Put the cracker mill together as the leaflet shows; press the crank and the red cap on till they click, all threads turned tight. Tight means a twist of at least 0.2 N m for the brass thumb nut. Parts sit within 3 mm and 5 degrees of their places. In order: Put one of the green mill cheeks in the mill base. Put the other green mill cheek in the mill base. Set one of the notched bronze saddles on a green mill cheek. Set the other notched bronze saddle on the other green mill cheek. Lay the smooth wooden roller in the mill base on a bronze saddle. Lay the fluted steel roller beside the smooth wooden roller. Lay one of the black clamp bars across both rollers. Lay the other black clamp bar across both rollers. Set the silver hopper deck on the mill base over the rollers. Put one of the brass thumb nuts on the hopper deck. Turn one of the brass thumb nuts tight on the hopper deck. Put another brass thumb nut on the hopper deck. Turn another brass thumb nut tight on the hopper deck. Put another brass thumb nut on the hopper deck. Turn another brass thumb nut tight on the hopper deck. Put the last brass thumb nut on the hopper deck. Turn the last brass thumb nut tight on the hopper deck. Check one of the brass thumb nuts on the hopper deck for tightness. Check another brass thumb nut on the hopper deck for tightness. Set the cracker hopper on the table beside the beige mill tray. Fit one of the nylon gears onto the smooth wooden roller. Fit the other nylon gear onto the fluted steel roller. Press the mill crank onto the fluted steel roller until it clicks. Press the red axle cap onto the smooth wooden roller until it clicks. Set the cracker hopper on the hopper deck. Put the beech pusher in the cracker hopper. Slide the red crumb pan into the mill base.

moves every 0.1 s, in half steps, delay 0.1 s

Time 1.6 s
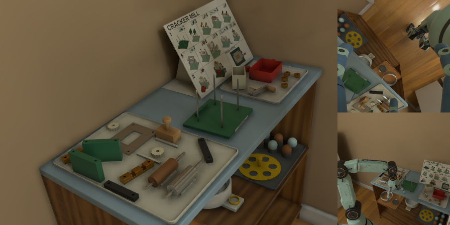C531 R628591476499600501476500403142t500418647i571541647m429541647e633517390

hold
B503501500
B512503500
B524505500
B535508500
B545510500
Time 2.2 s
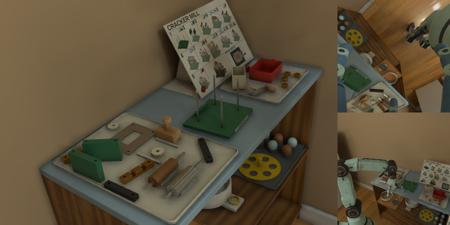C531 R619591476499600501476500403142t500418647i571541647m429541647e623517391

B552512501
B558513501
B561514501
B561514500
B560514500
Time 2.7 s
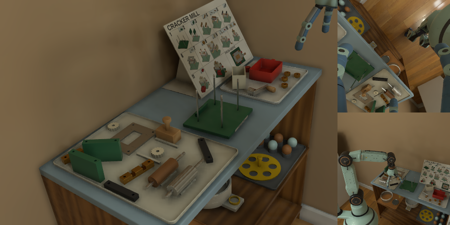C531 R585591477499600501476500403142t500418647i571541647m429541647e590517391

B557513500
B551512501
B543510501
B533507500
B523505500
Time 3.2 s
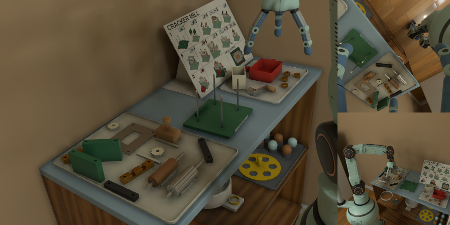C531 R558592477500600501476500403142t500418647i571541647m429541647e563517392

B511503500
hold
hold
hold
hold
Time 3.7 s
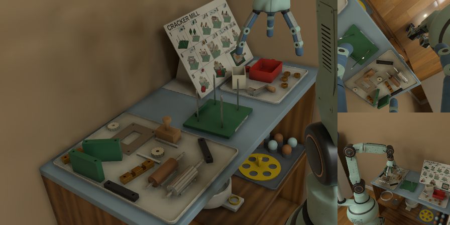C531 R556591477499600501476500403142t500418647i571541647m429541647e560517392

hold
hold
hold
R488506500t500507500i494497500m506497500
R469514501500498500500t500512500i490494500m510494500
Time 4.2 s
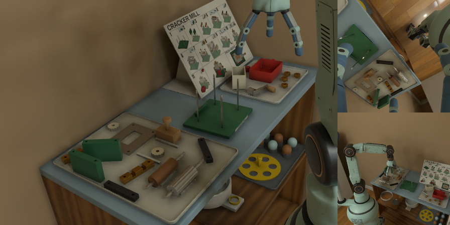C531 R555592477499600501476500403142t500418647i570541647m430541647e560517392

R445524499t500511500i490494500m510494500
R425536500500496500500t500509499i491495499m509495499
R405546500500496500500t500506500i491495500m509495500
R392550500500496500500t500505500i490495500m510495500
R387552499500494502500t500505500i490494500m510494500
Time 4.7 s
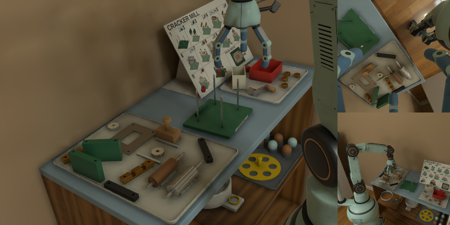C531 R533602477501600500479500402109t500435647i553531647m447531647e559518398

R387552499500494502500t500507500i490494500m510494500
R385554499502494502500t500508500i490494500m510494500
R387554499502494502500t500508500i490494500m510494500
R389552500t500508500i490494500m510494500
R389552500500496502500t500509500i490494500m510494500
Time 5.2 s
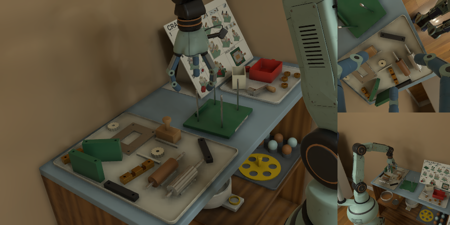C531 R505615477501600500484501401080t500446647i539523647m461523647e550521409

R387554499500494502500t500509500i489494500m511494500
R386554501499494504500t500511500i494497500m506497500
R388554502499494504500t500512500i495497500m505497500
R387556499502494502500t500512500i497498500m503498500
R387554499502496502500t500503499i494496498m506496498
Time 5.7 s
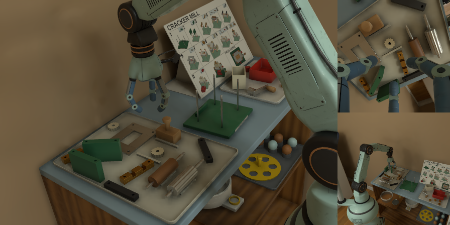C531 R470631477501600500490500400050t500464647i527516647m473516647e528535423

R389552500500496502500t500514495i479488491m521488491
R392554500500494502500t500506499i494497498m506497498
R396554501t500515496i486492494m514492494
R413548502502496502500t500497503i511506505m489506505
R433542501
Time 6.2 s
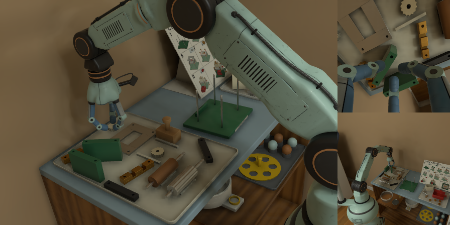C531 R442645477501600500494500400020t500477644i514508642m486508642e508555430

R459530501500498502500m488507504
R478520500
R492510501
Ri501501500
hold
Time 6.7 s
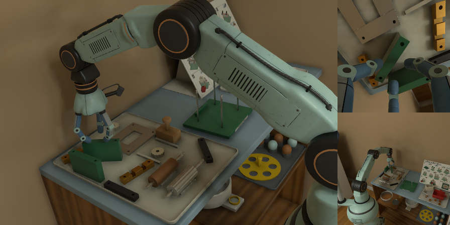C531 R436650477500600500495500400043t500470647i525514647m475515646e504561432

hold
hold
R500504502
R500512502
R500520502
R500526502502500500500
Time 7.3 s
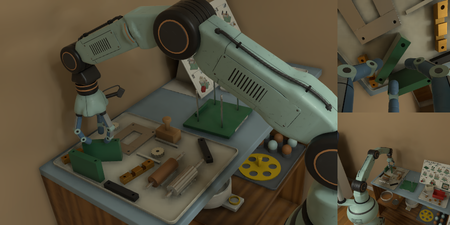C531 R436652477500600500495500400043t500470647i526515647m474515646e504561432

R502530502
R502530500
R500526500
R498520500
R500514500
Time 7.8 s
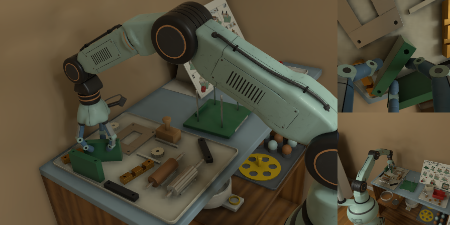C531 R436660478500600501495501400043t500470647i526515647m474515646e502565433

R500510500
hold
hold
hold
Rt500516501i491495499m509495500
hold
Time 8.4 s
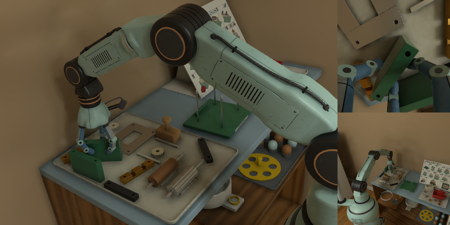C531 R436661478500600501495501400042t500471647i525515647m475515646e502565433

Rt500518499i493496500
Rt500520496i495496500m506496500
Rt500523493i493492499m507493498
Rt500527489i490487497m510488497
Rt500532482i488482494m511482493
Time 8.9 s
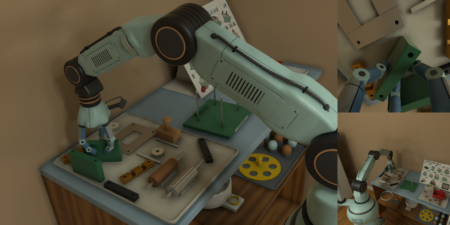C531 R436660478500600501495501400026t500485651i519515649m481516649e502565433

Rt500534478i487477490m512476490
Ri488474489m512474489
hold
hold
R500500498
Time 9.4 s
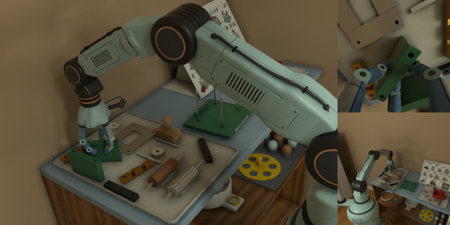C531 R436660478500600501495501400024t500485650i518514649m482515649e502565433

R500494498
R500482500
R500468500
R500460500
R500456500
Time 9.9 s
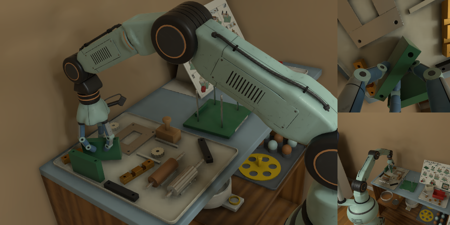C531 R436656478500600501495501400025t500485650i518514649m482515649e503563432

R500464500
R500476500
R500486500
hold
hold
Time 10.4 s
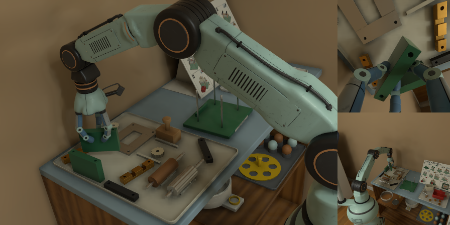C531 R436650478500600501495501400025t500485650i518514649m482515649e504561432

hold
R513494506500502500500
R528488513500506500500
R547478520500510500500
R564472527500512500500
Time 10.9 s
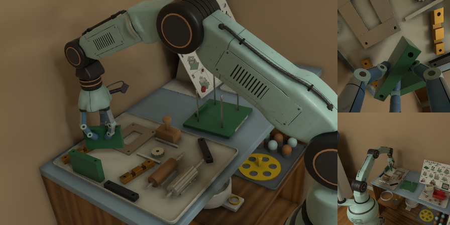C531 R442648480500600501491501400025t500485650i518514649m482515649e508557432

R585466535500514500500
R597462541498516500500
R602458544498520500500
R602460544500520498500
R604458544500518498500
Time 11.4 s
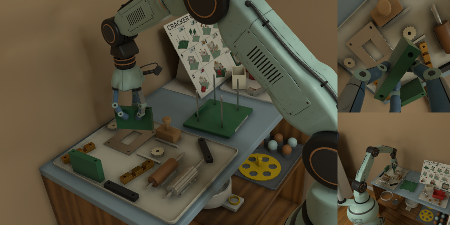C531 R468638491499600500475500403024t500485650i518514649m482515649e523543433

R603458542498518498500
R603460542498520498500
R604460546500520498500
R602460544500518498500
R604458544500518498500
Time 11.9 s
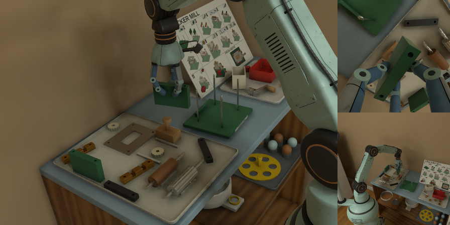C531 R493628502500600500459500409024t500485650i518514649m482515649e534536433

R597464541500518498500
R585474535500516498500
R566484527500512498500
R547494520500508500500
R526502513
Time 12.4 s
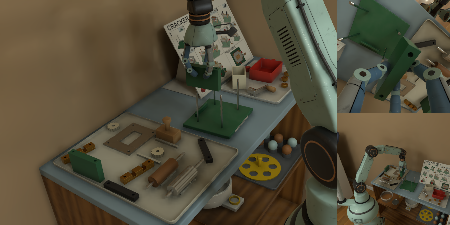C531 R517622512500600499446499416024t500485650i518514649m482515649e545532435

R509506506500502498500
R502504500
hold
hold
hold
R500500500
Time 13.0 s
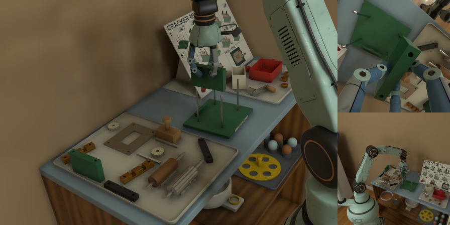C531 R519623512501600500445500416024t500485650i518514649m482515649e545533436

R500504502
R502508502
R502510500
R500510500
R500508500
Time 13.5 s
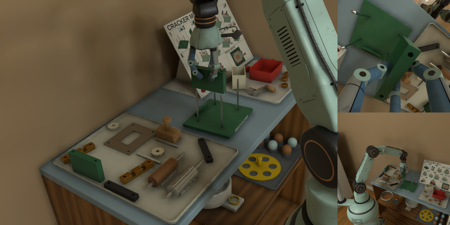C531 R519626513501600500445500416024t500485650i518514649m482515649e545533437

R500508500
R500510500
R500510500
R500508500
R500508500
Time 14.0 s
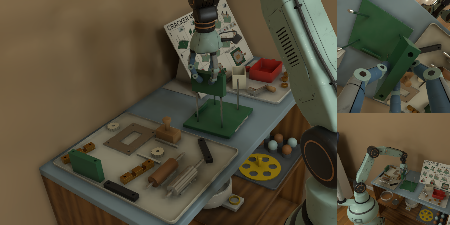C531 R519629513501600500445500416024t500485650i518514649m482515649e545534438

R500508500
R500508500
R500508500
R500506498
hold
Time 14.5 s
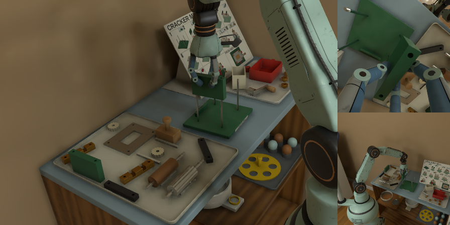C531 R519631513501600500445500416024t500485650i518514649m482515649e544535438

hold
R502508500
R500516500
R500526500
R500536500
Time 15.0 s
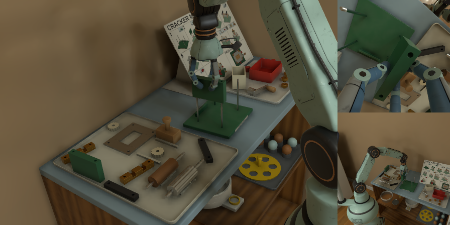C531 R519635513501600500445500416024t500485650i518514649m482515649e544536440

R500544500
R500550498
R500550498
R500548500
R500548500
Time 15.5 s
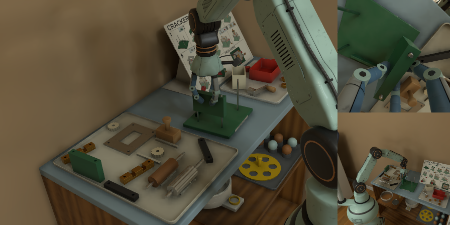C531 R519649513501600500445500416024t500485650i518514649m482515649e542540444

R500544500
R500532500
R500522498
R500512498
hold
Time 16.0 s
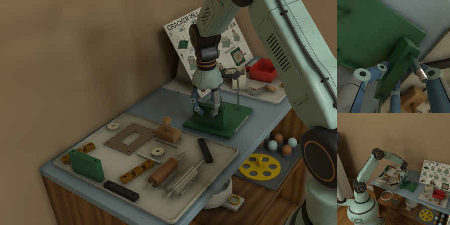C531 R519658513501600500445500416024t500485650i518514649m482515648e540543448

R502500500
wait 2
R500502500t500491499i509505500m491505500
Rt500488497i513507500m487507500
R500500500t500488496i513507499m487507499
Rt500485497i512507499m488507499
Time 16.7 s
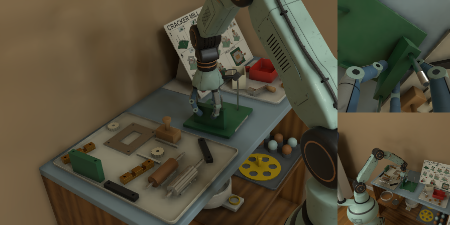C531 R519658513501600500445500416046t500475647i528520648m472520648e540543448

R500502500t500494500i503500499m497500499
Rt500501501i499497500m501497500
Rt500506501i497496500m503495500
Rt500506499i498497499
Rt500504499i499498499m501498499
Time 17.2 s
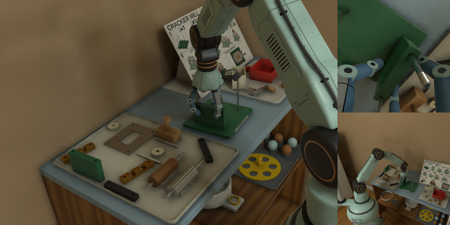C531 R519658513501600500445500416048t500473647i530518647m470518647e540543448

hold
Rt500501500
hold
R500498500t500495500i496498500m504498500
R500492500
R500486500i497498500m503498500
R500474500
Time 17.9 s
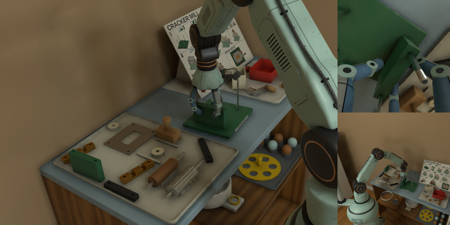C531 R519656513501600500445500416044t500471646i526516647m474516647e540543447

R494462497m501498500
R481456491
R463458480
R439464465m500501500
R418472456m500501500
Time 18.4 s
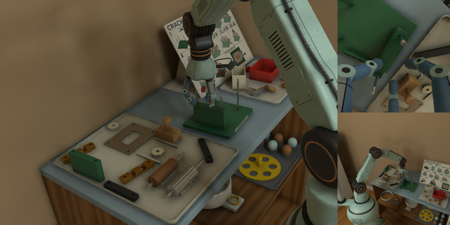C531 R511646508501600500445500416043t500470646i526515647m475514647e539538441

R401478447
R396484440
R393490437
R394496442
R395500440
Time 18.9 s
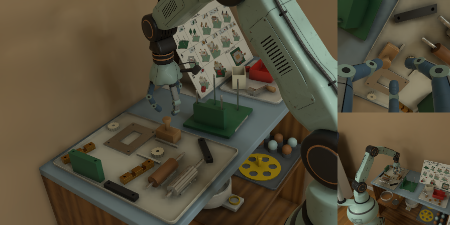C531 R482642492501600500445500416043t500470646i526515647m475515647e529539433

R395500440500500502500
R395500440
R395502440
R393508439
R396512442
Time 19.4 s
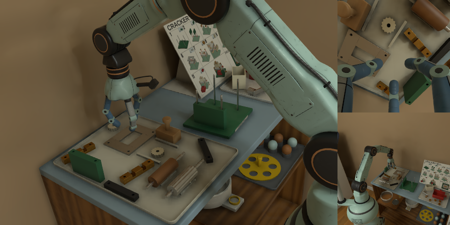C531 R453642475501600500445500416043t500470646i526515647m475515647e515546428

R400516443500500502500
R404522445
R419524454
R437524465
R461520479
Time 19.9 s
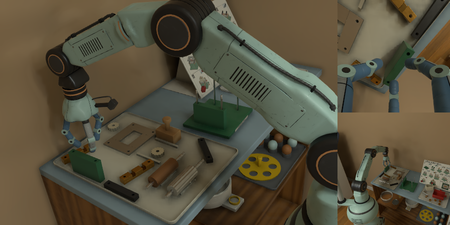C531 R429648462501600500445500416043t500470646i526515647m475515647e501559425

R484514489
R495506495
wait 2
R500500502
hold
R500504500
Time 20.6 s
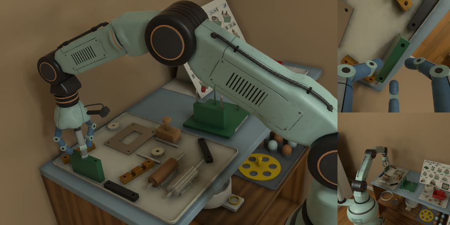C531 R426650461500600500445500416043t500470646i526515647m475515647e500561424

R500508500
R498516500500502500500
R498524502
R498530502502502500500
R500532502
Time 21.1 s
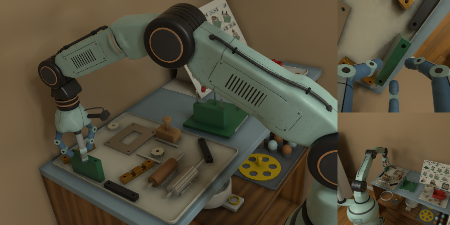C531 R426654461500600500444500417043t500470646i526515647m475515647e499563425

R500528500
R500522500
R500518500
R500514500
R500508500
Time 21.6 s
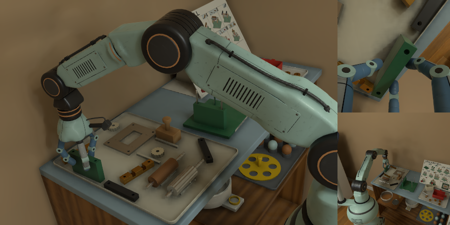C531 R426661461500600500444500417043t500470646i526515647m475515647e497566425

hold
hold
hold
Rt500515502i491495500m509494500
Rt500514502
Rt500517500
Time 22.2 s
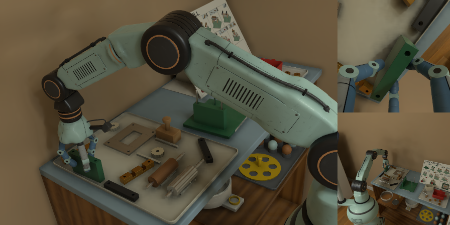C531 R426661461500600500444500417029t500479649i520512647m480512647e497566425

Rt500520496i495496499m505496499
Rt500522494i493494498m507494498
Rt500526490i491490496m509490496
Rt500531484i490484494m511484494
Rt500534478i489479492m512479492
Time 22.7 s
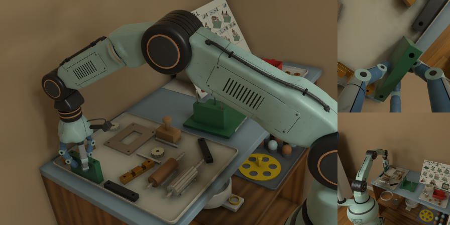C531 R426661461500600501444500417025t500486651i518516648m482516648e497566425

Ri488474489m513474489
hold
hold
R500498500
R500492500
R500480500
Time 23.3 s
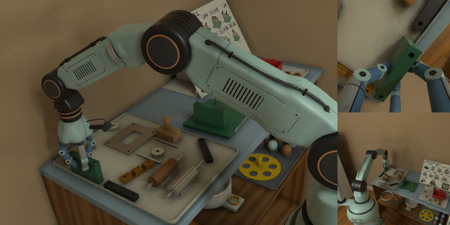C531 R426661461500600500444500417024t500485650i518515648m482515648e497566425

R500468500
R500460500
R500456500
R500462500
R500476500
